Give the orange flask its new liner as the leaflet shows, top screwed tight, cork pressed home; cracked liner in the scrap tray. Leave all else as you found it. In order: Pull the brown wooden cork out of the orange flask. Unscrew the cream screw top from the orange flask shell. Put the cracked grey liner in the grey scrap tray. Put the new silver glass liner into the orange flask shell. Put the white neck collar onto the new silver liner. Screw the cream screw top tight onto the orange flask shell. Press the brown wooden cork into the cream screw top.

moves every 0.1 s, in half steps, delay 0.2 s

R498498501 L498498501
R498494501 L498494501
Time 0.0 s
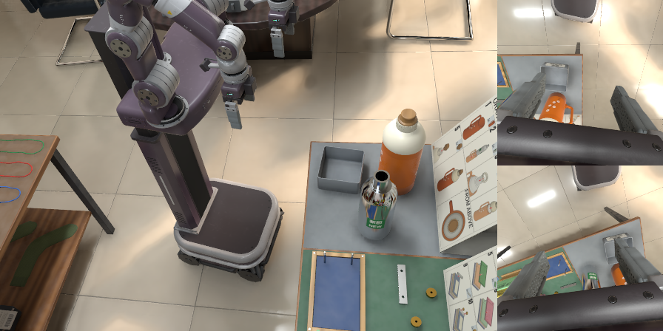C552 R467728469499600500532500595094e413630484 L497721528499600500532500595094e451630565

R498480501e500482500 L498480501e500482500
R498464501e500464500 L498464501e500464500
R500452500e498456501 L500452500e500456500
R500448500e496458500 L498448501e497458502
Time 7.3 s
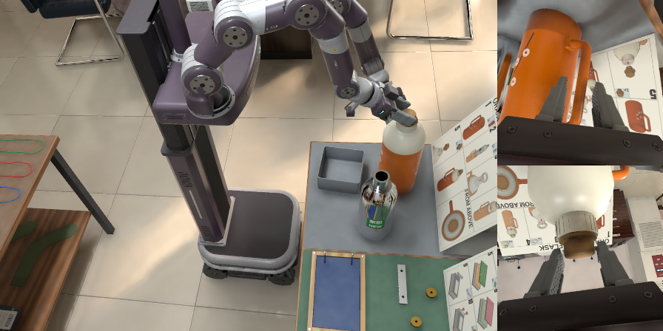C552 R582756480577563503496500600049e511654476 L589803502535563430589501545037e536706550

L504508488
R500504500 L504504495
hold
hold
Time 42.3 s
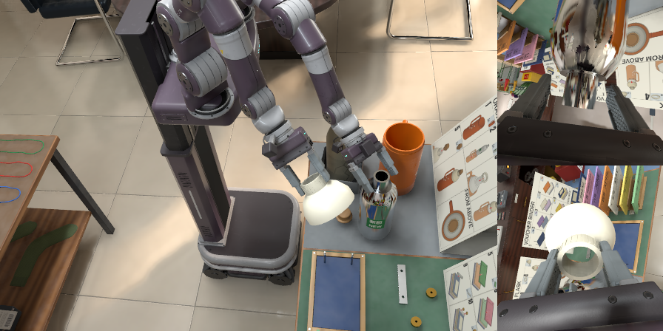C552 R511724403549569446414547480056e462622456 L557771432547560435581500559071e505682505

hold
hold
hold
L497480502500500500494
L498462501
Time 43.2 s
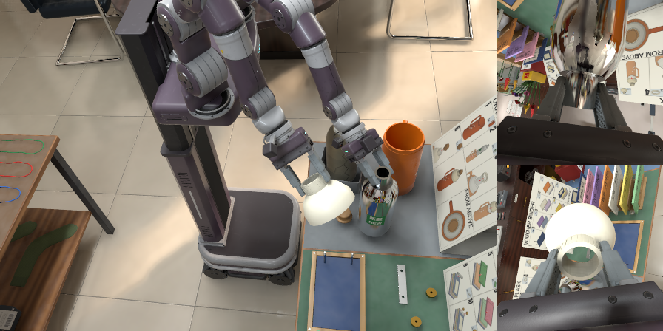C552 R511725402549569446414546480056e462622456 L557760433546561436581500559042e504672506

L520390520496496498500
L524390523498494497500
L526388526499492498500
L526386526497494499500
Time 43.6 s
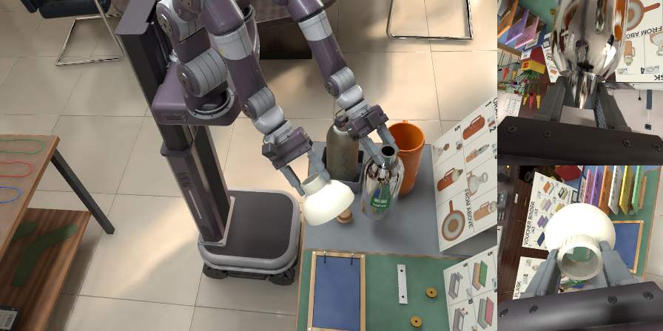C552 R511724403549569446414547480056e462622456 L560741436548561437580500561042e503656513

L525388529496494498500
L526392538496492498500
L530400552497488499500
L536412567499486498500
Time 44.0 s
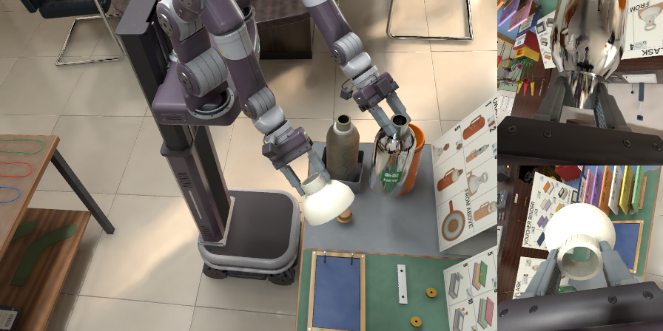C552 R511725402549569446414547480056e462622456 L566719442551561439576500564042e500642521

L541438583499484498500
L545466597497482499500
L547492600499480498500
L546508594499482498500
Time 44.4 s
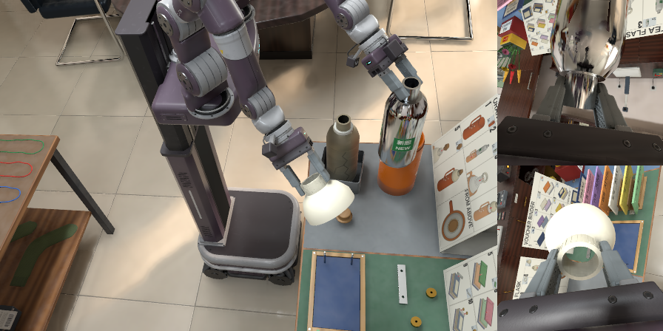C552 R511724403549569446414547480056e462622456 L573704457557561445569500572042e498633532

L534510573500486500500
L521506551500490500500
L511500529500494500500
hold
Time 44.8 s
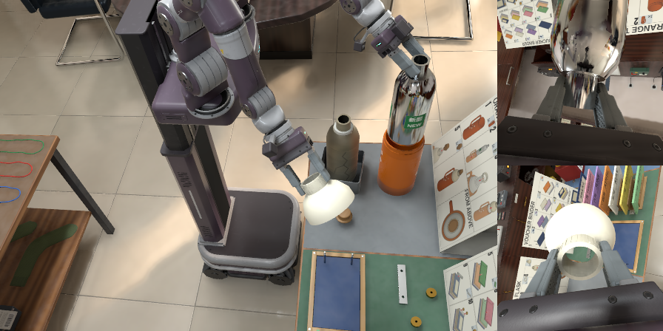C552 R511724403549569446414546480056e462622456 L582706475563561452560500580042e500632537

L498494504
hold
L498498504
L498512504497500499500
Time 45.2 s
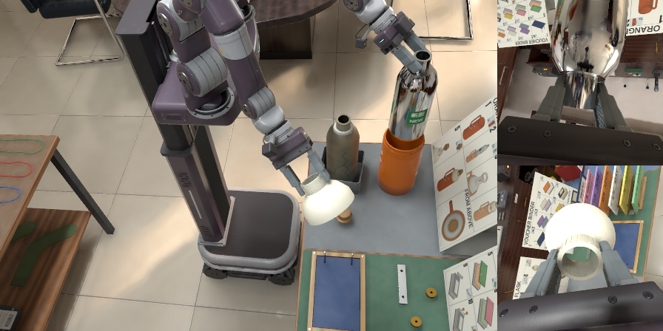C552 R511724402549569446414547480056e462622456 L583707476564561453560500580042e500632537

L496526505496500498500
L496534505
L498536504
L497540502
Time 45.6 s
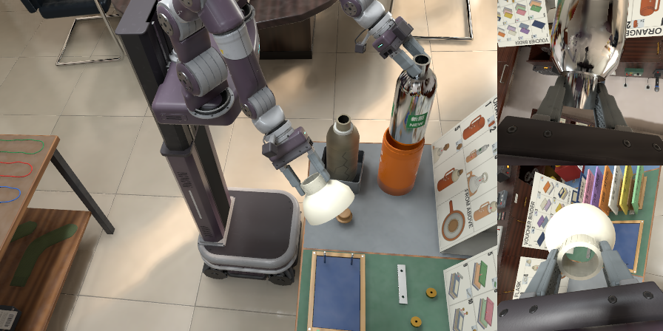C552 R511724403549569446414546480056e462622456 L583713476565559452559501580042e502634536

L495542503
L495550503
L498564504
L498574504
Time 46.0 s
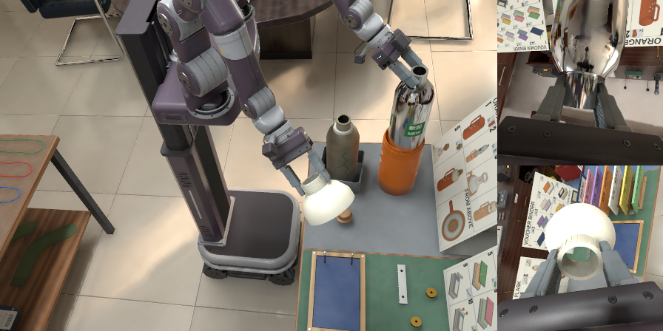C552 R511724403549569446414547480056e462622456 L583724476565559452560501580042e506640533

L498580504
L495584503
L495584503
L496584505
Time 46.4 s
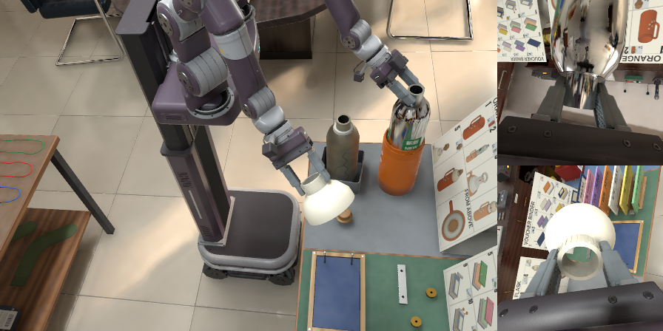C552 R511724403549569446414546480056e462622456 L583740476564559452560501580042e512651529

L496580505
L495570503
L495556503
L495540503
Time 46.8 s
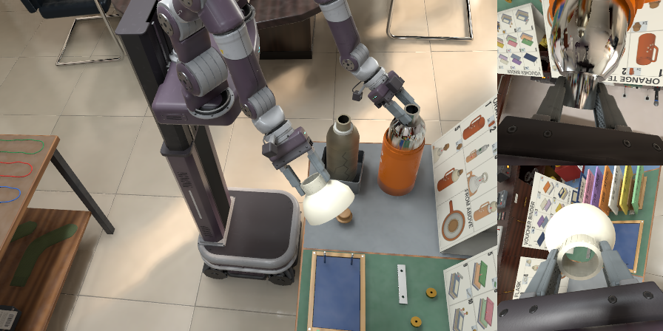C552 R511724403549569446414546480056e462622456 L583758476565559452559501580042e517665525

L496528505
L496518505
L498512504
hold
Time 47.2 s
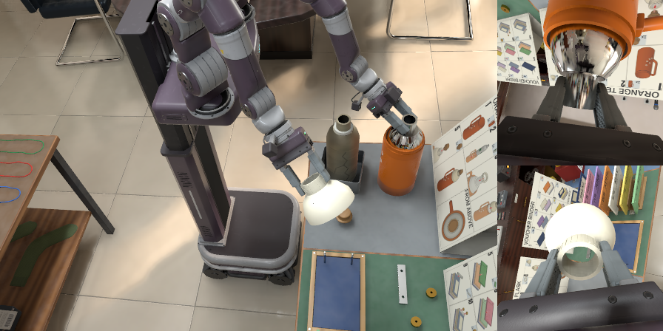C552 R511724403549569446414546480056e462622456 L583766476564559452559501580042e519671524

L497500502
hold
hold
L499496503500500500500
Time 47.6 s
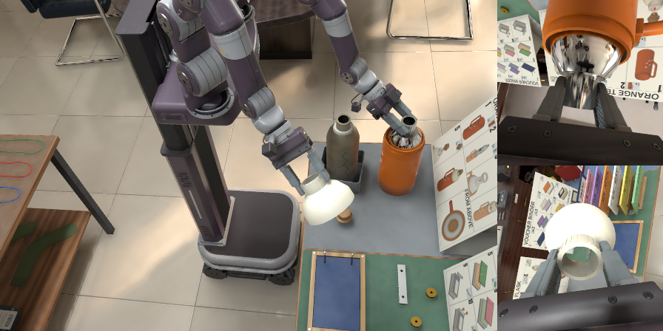C552 R511724403549569446414547480056e462622456 L583766476565559452559500580042e519672524

hold
hold
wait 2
L497498502500500500539
hold
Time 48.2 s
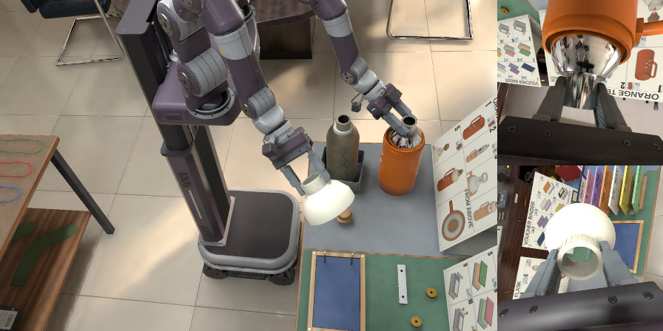C552 R511724403549569446414547480056e462622456 L583766476565559452559500580042e519672524

hold
hold
L496496505
L487490513
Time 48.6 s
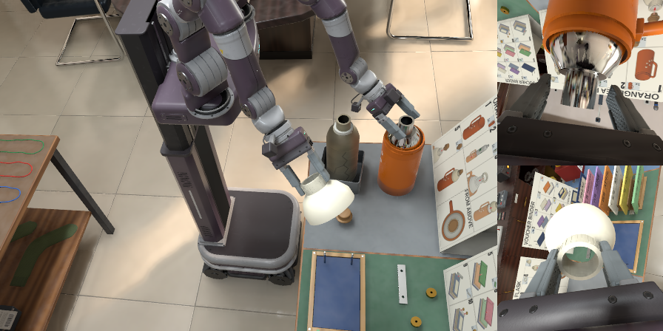C552 R511724403549569446414547480056e462622456 L583766476565559452559500580081e519672524

L476480525
L464468540500498500500
L452462552499496498500
L439462553
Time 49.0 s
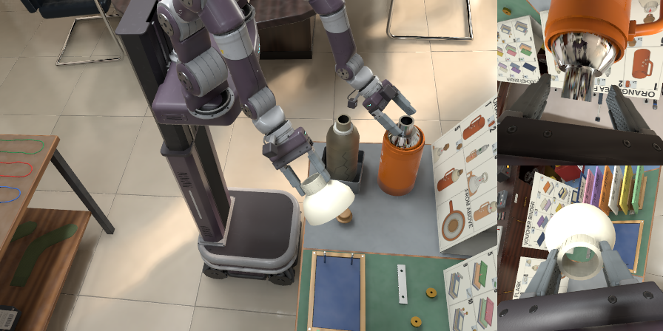C552 R511725402549569446414546480056e462622456 L578762480565559452559500581081e517666526

L424468544499502498500
L411476524500508500500
L404480509500512500500
L401482501500514500500
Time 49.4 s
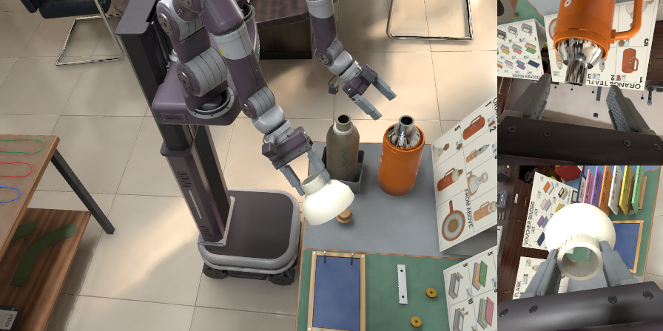C552 R511724403549569446414546480056e462622456 L560755489564559450561500579081e510656529

L401488501501516502500
L407504502504516507500
L419520504506514510500
L446528504508510509500
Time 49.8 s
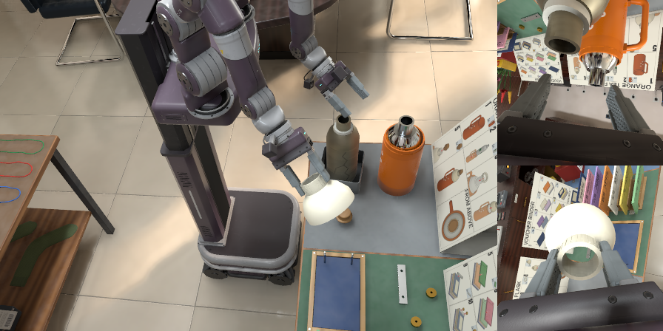C552 R511724402549569446414547480056e462622456 L542754490558561446568500573081e502651527

L472526504507506507500
L489514502
hold
L497498502501500502500
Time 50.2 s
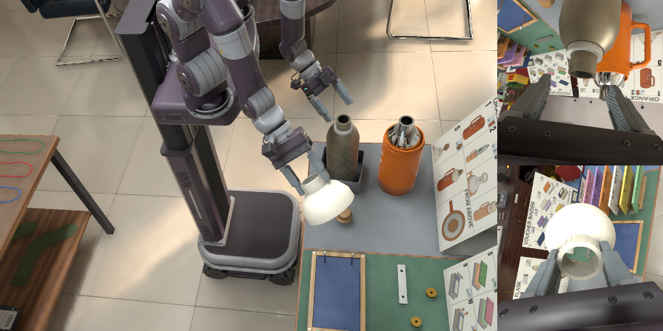C552 R511724403549569446414547480056e462622456 L535759490552566446572500570081e501652525

L498498504
hold
L499502503
L503514498
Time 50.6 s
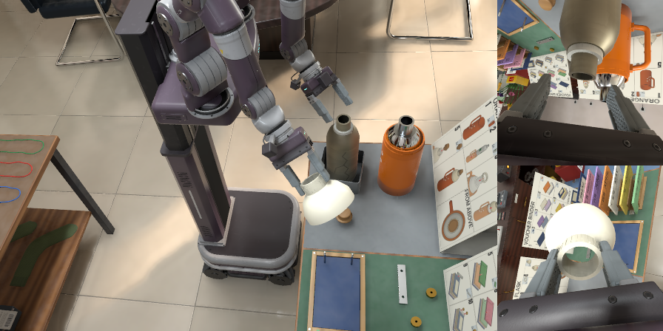C552 R511724403549569446414547480056e462622456 L535759490552567446572500570081e501652525

L508526495
L512536492
L512540492
L510536494
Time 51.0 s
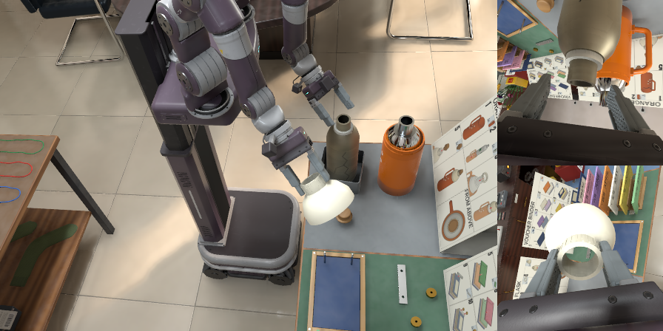C552 R511724403549569446414547480056e462622456 L536764488552567446572500570081e503658523

L507526496
L503516498
L502510499
hold
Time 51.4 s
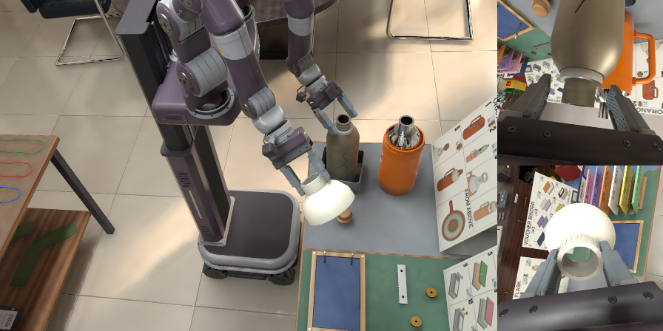C552 R511724403549569446414546480056e462622456 L539771487552567446572500570081e506664521

hold
L497498502501500497460
hold
L499498503500500500500
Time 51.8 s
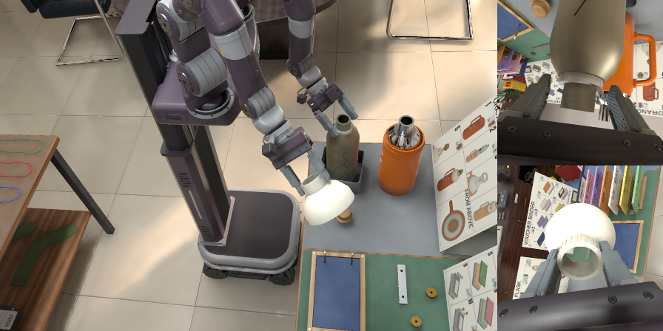C552 R511724403549569446414547480056e462622456 L539772486552566447572500570066e506665521

hold
hold
hold
L497484502
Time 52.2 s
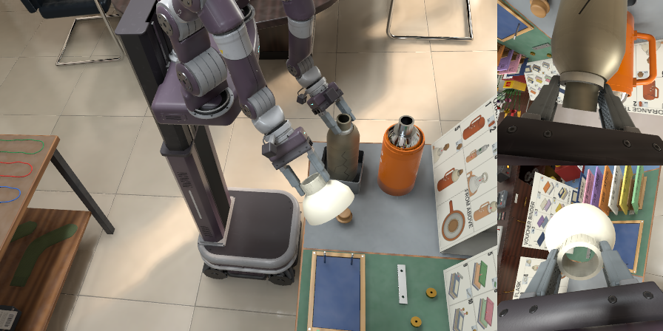C552 R511725403549569446414547480056e462622456 L539771486552566446572500570055e506665521

L497470502
L498460501
L499458503
L499454503
L503452501
